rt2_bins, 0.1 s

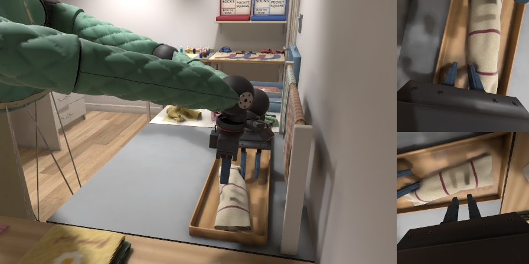R 857 -375 96, -8 1 -100, -5 -100 -1, 21. L 924 -246 32, -4 -47 -88, -100 10 -1, 26. Base. Camera 875 -1063 494, -11 92 -38, 99 12 -1

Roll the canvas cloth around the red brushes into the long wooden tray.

0 128 128 128 128 128 128 205 128 128 128 128 128 128 195 128 128 128
